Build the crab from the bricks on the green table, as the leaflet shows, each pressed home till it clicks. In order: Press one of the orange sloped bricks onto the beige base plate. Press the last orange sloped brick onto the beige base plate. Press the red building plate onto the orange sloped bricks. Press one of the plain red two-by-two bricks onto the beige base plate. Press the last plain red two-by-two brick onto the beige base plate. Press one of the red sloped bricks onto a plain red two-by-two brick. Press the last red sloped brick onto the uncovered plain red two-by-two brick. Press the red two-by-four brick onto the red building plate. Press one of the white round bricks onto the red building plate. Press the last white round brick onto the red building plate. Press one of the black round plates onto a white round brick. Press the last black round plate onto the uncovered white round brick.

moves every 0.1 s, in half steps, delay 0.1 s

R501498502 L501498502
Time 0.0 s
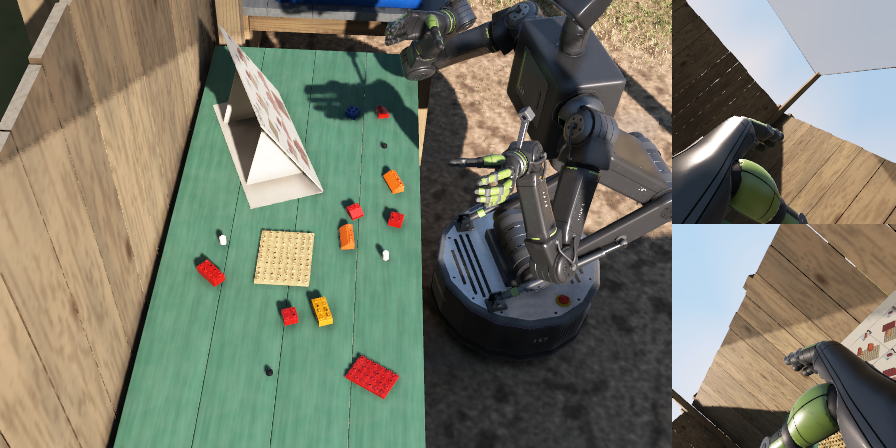C548 R554778645485490402404480517096t515488623i521606624m504606625r487607622l472604602e566854723 L569779533405483473469535588096t515512623i521394624m504394625r487393622l472396602e634864548

Rm500498500
Ri498500500m500481499r500489501l500498501
Ri496500500m500456485r500458494l502476507
Ri495500500m502445462r502437467l506446496
Rm502460457r503450448l507440468
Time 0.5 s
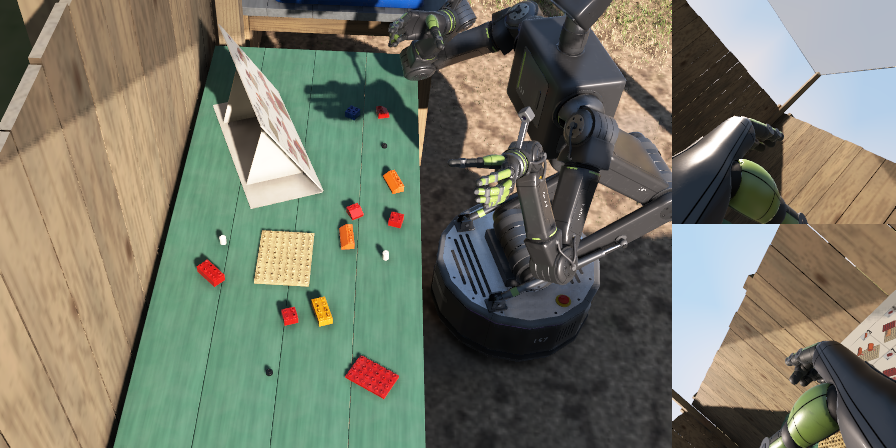C548 R554778645485490402404480517080t515488623i517606624m504560608r488561613l474576609e566854722 L569779533405484473469535588096t515512623i521394624m504394625r487393622l472396602e634864548

Ri498500500m502483470l505462455
Rl501489465
Rm500499494l500500486
Rt500501500i500499500m500500495r500501495l500501494
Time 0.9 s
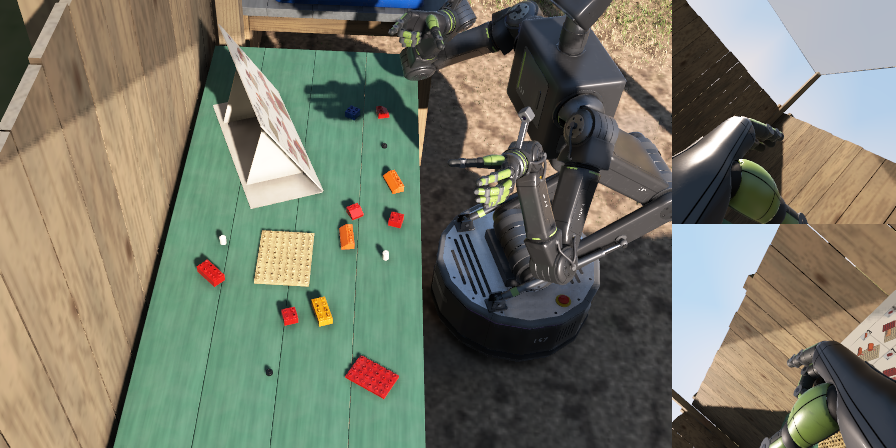C548 R554778645485490402404480517072t515488623i515605624m506543578r490539571l478538563e566854722 L569779533405484473469535588096t515512623i521394624m504394625r487393622l472396602e634865548

R497502504500498500500t500512501i500489501
R490504507502496499500t500509501i500491501 L502496504
R482508509505490497500t500508501i500492501
R478512509508486498500t500505501i500494501
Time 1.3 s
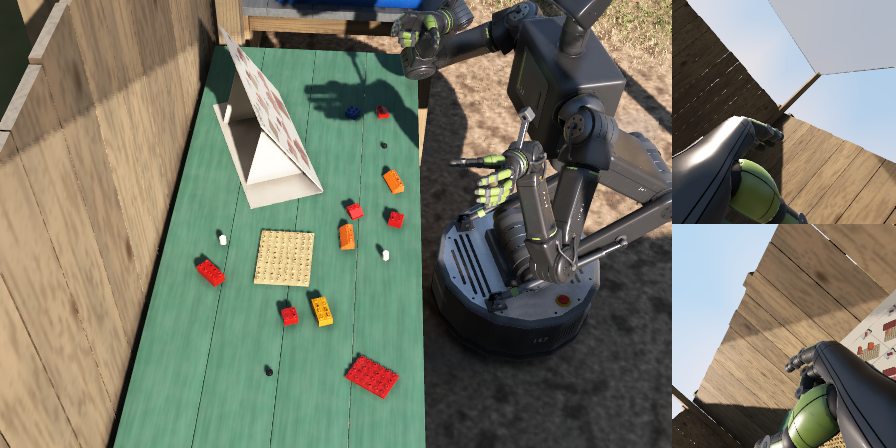C548 R552780645489492401403480513057t515498624i516595625m506543574r490540566l479539560e567855726 L570778533405484473469535588096t515512623i521394624m504394625r487393622l472396602e634864548

R471516510510482497500t500511501i500489501m500500498r500500498l501501498
R466520508514476497500t500503500i500497500m500500499r500500499l500501499
R461526508516472497500t500507500i500494500m500500498r500500498l500501498
R461530508517470498500t500495499i500506499m500500501r500500501l500500501
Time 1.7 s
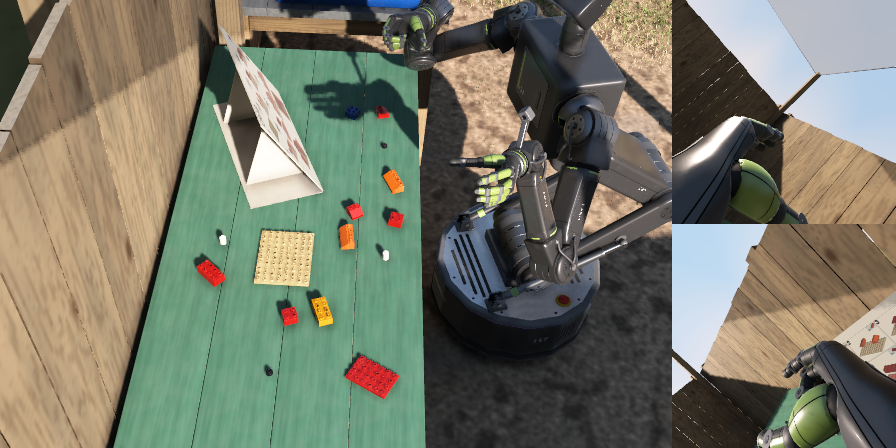C548 R545785646505502400402482494046t515505625i516587626m506544573r490540565l479540558e569853737 L570778533405484474469535588096t515512623i521394624m504394625r487393622l472396602e634864548

R462532505517468498500
R463534502518468500500 L501498502
R466538499517470503500
R471540496517470503500
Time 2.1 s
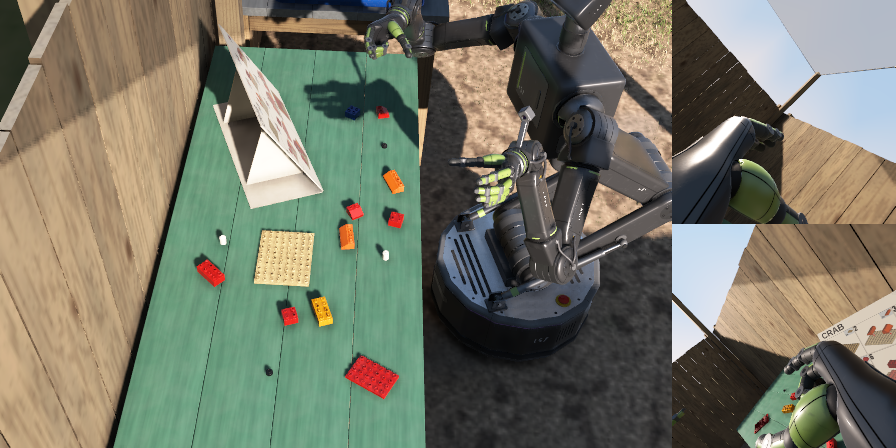C548 R538793646528515405406484470053t515500624i515593625m506543574r490540566l479539559e570849744 L569778533405484473469535588096t515512623i521394624m504394625r487393622l472396602e634864548

R476542492517468503500
R481542489518468505500
R487544486519468506500
R490544485518468509500
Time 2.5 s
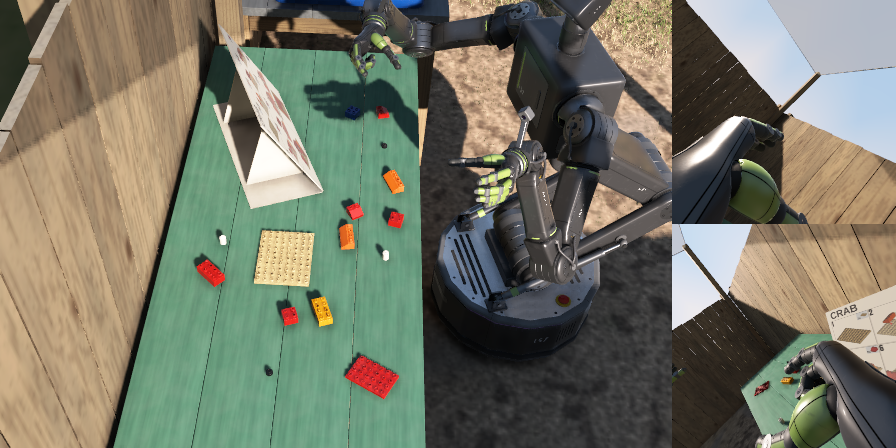C548 R533803644549528417417487446053t515500624i515593625m506543574r490540566l479539559e567847739 L569778533405484473469535588096t515512623i521394624m504394625r487393622l472396602e634864548

R495544485516468510500
R498544483516468510500
R502542481516470510500
R506544479514470511500
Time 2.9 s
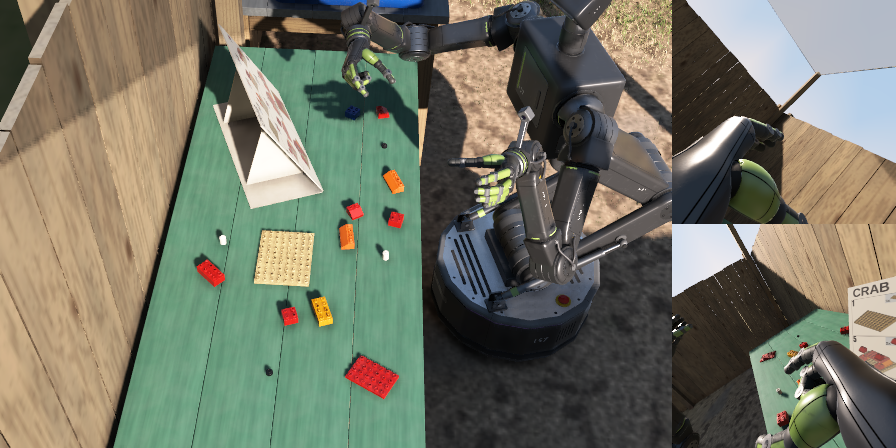C548 R533814641564541435433489427053t515500624i516593625m506543574r490540566l479539559e563845730 L569779533405484473469535588096t515512623i521394624m504394625r487393622l472396602e634864548

R510544480513468514500
R510542480513468514500
R512540479513470514500
R515542480511470514500
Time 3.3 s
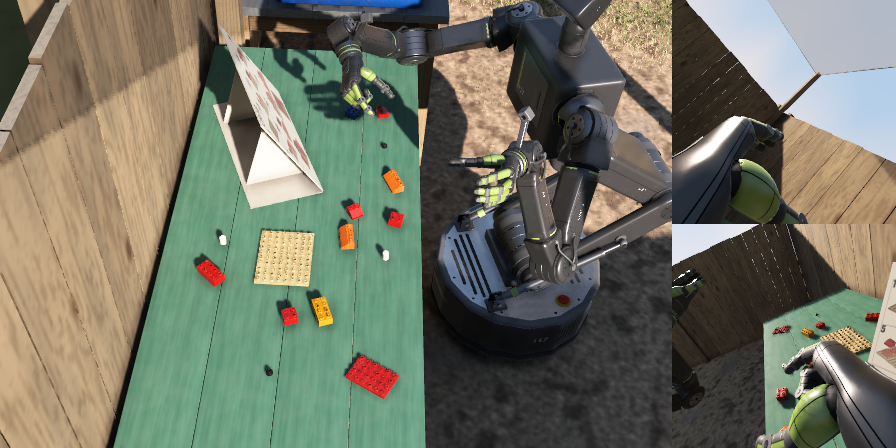C548 R535824637572553456453492412053t515500624i515593625m506543574r490540566l479539559e560841721 L569779533405484473469535588096t515512623i521394624m504394625r487393622l472396602e634864548

R517542481510468515500
R517540481510468515500
R517542481509470518500
R518542482507470519500
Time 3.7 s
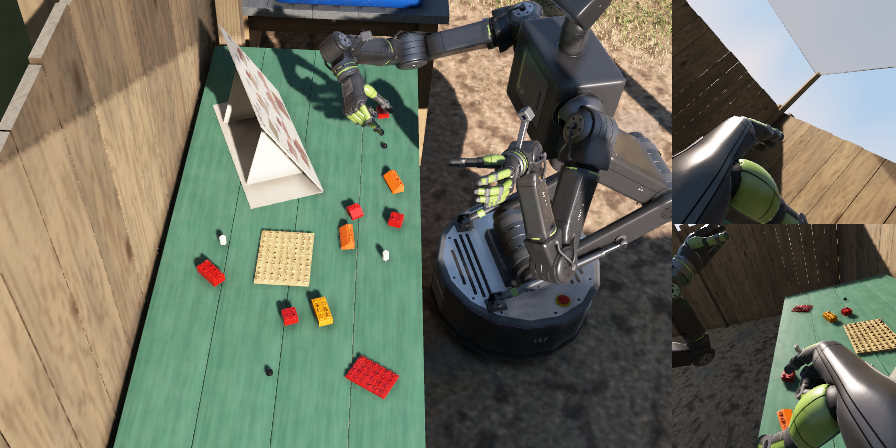C548 R539834633573564478476494403053t515500624i516593625m506543574r490540566l479539559e559838712 L569779533405484473469535588096t515512623i521394624m504394625r487393622l472396602e634864548

R518542482506468517500e497478466
R518542482506468517500e496474469
R517542485504470518500e497478470
R518544487502470519500e501490466
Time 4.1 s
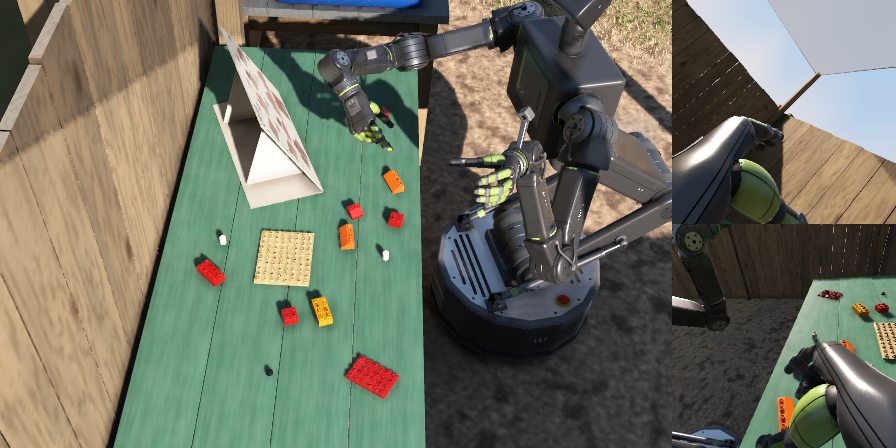C548 R542844630567574497500497400053t515500624i516593625m506543574r490540566l479539559e558834705 L569779533405484473469535588096t515512623i521394624m504394625r487393622l472396602e634864548

R516544488501468520500
R515546490501468520500
R513542494500472518500
R509534496500478513500
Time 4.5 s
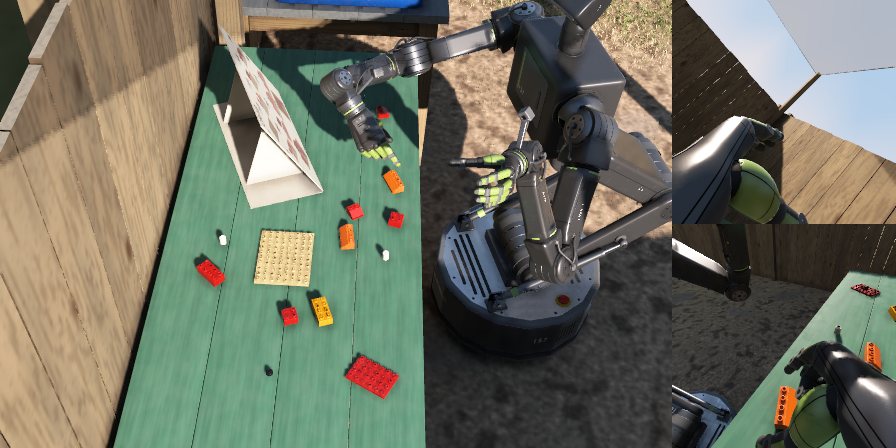C548 R544854628555582512523499403053t515500624i516593625m506543574r490540566l479539559e559833698 L569779533405484473469535588096t515512623i521394624m504394625r487393622l472396602e634864548

R507528497499482512500
R504524500500488509500
R503516501500492504500
hold
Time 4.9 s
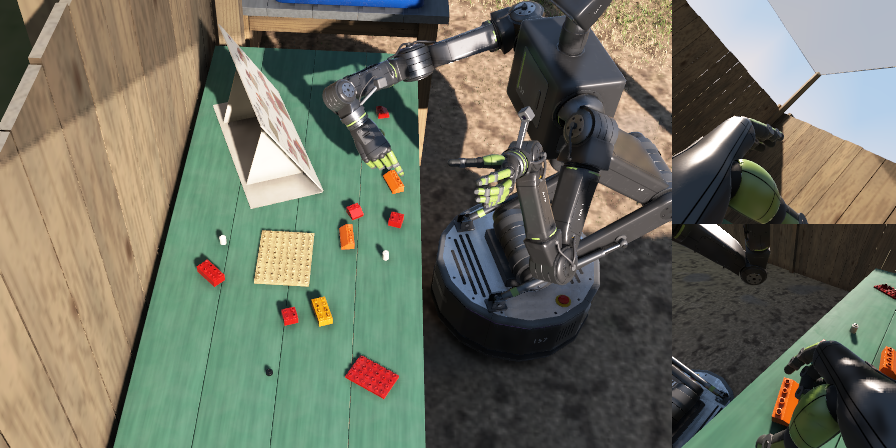C548 R545860627549586517533500406053t515500624i516593625m506543574r490540566l479539559e560834695 L569779533405484473469535588096t515512623i521394624m504394625r487393622l472396602e634864548

hold
hold
R502498504
R502502499
R503514488e501494488
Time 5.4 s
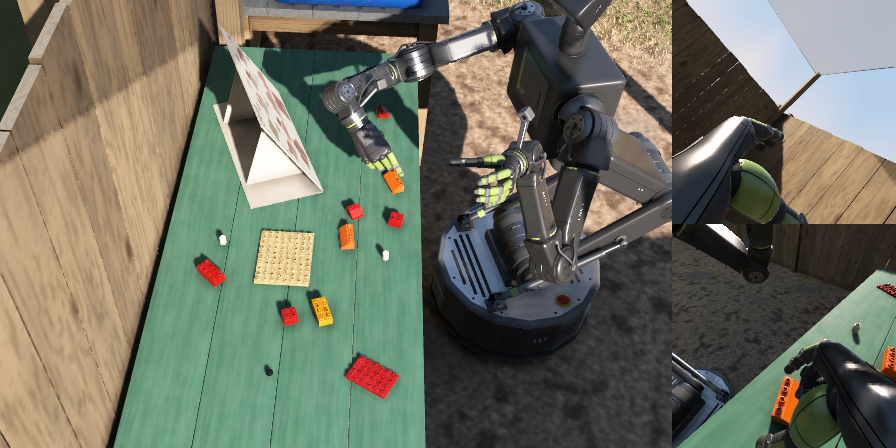C548 R545860627549586517533500406053t515500624i516593625m506543574r490540566l479539559e560834694 L569778533405484473469535588096t515512623i521394624m504394625r487393622l472396602e634864548

R501526475e504488476
R500528473498498501500e506486471
R502526477t500503500i500496500e506488471
R501522488i500498500e505494482
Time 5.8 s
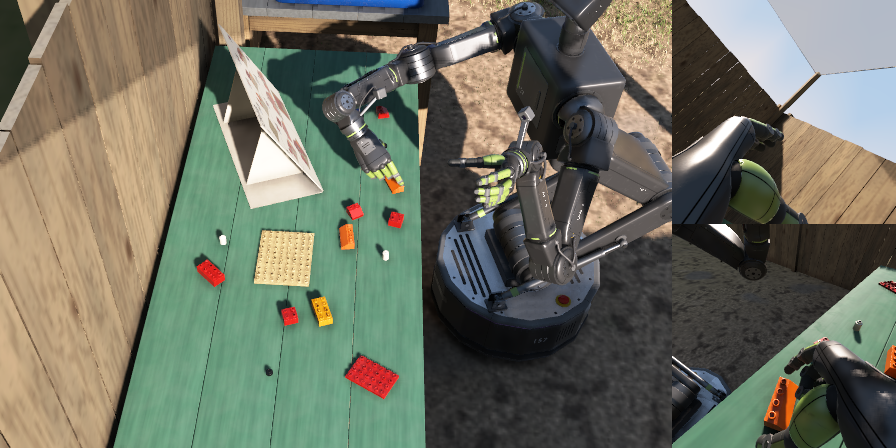C548 R545866622549586518534500406053t515500624i516593625m506543574r490540566l479539559e561831689 L569779533405484473469535588096t515512623i521394624m504394625r487393622l472396602e633864548

R501518497t500502500e503500492
R501514502e501500497
R501508502
R501502502
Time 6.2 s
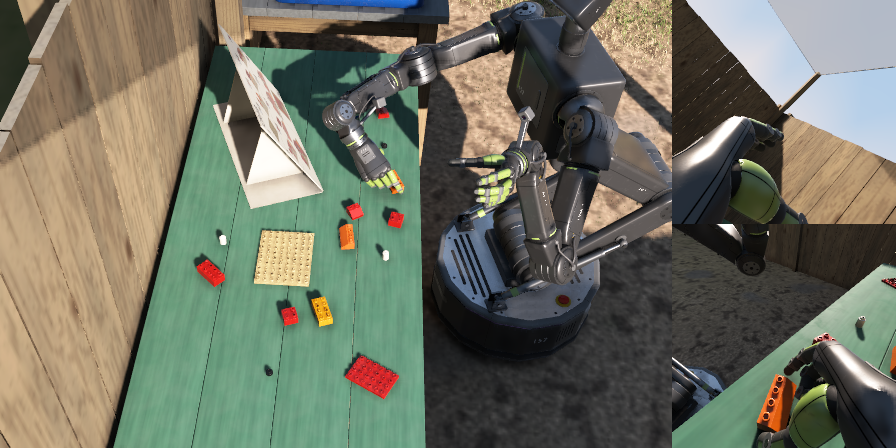C548 R545870621549586517534500406049t515503624i516591625m506543574r490540566l479539559e562831688 L569778533405484473469535588096t515512623i521394624m504394625r487393622l472396602e634864548

hold
Rt500508500i500491500
Rt500513500i500486500
Rt500513500i500487500
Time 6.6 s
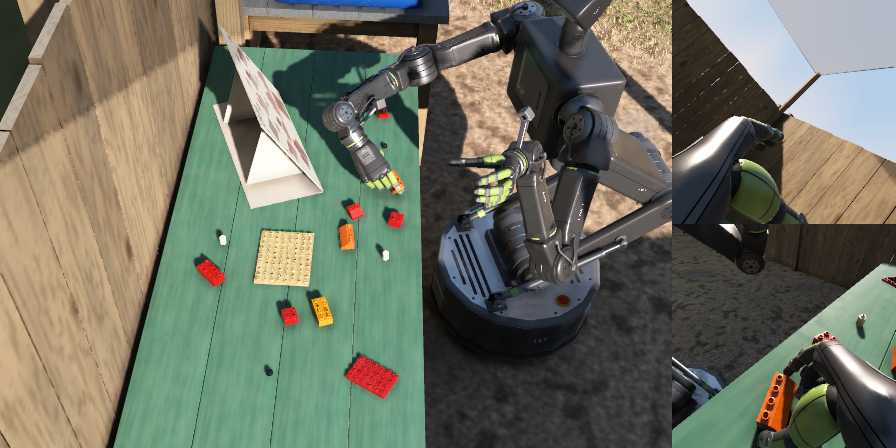C548 R545871621548586517534500406040t515508624i515584625m506543574r490540566l479539559e562832688 L569779533405484473469535588096t515512623i521394624m504394625r487393622l472396602e634864548

Rt500504500i500495500
Rt501514499i501486499m500500498r500500497l500500498
Rt502524497i502476497m500500497
Rt502526497i502474496m500500497r500500497l501500497
Rt501528496i502472495m500500497r500500497
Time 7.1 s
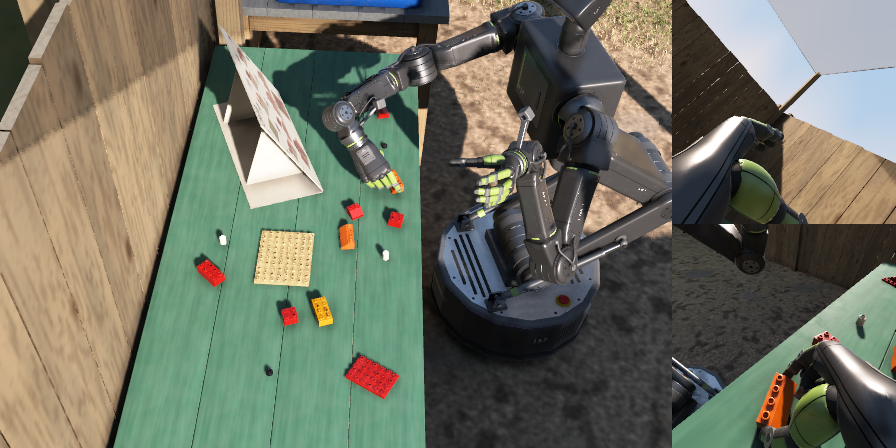C548 R545870621548586517534500406038t515510624i515582625m506544571r490540563l479539557e562832688 L569779533405484473469535588096t515512623i521394624m504394625r487393622l472396602e634864548

Rm500500497r500500497l501501498
Ri503473495m500500497r500500497l500500498
Rm500500497r500500497l500500498
hold
Rm500500497r500501497l500501498
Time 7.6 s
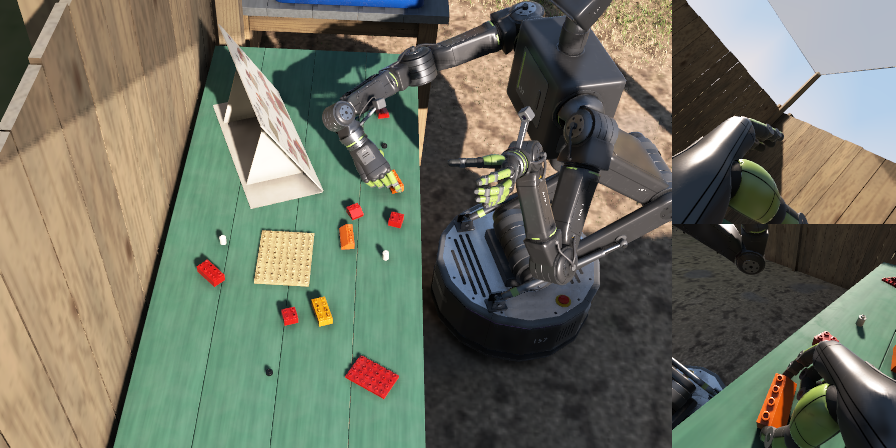C548 R545870621548586517534500406038t515510624i516582625m506544567r490540559l479540554e562832688 L569779533405484473469535588096t515512623i521394624m504394625r487393622l472396602e634864548

R502496504
Rt502528495m500500497l500501498
hold
Rm500501498r499501499l500501499
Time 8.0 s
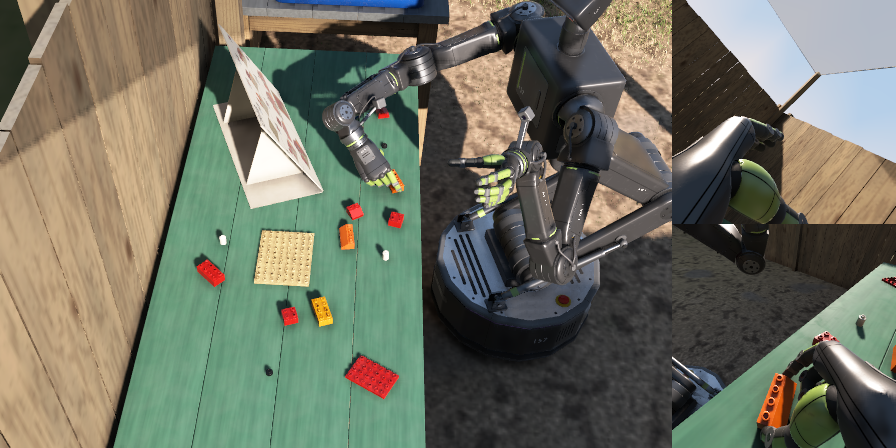C548 R545870621548586517534500406038t514510624i516582625m506544563r490541557l478541552e562832688 L569779533405484473469535588096t515512623i521394624m504394625r487393622l472396602e634864548

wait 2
R504490503t503527496r500502499
R504480503
R501464502e495474507
R502450504e493470508
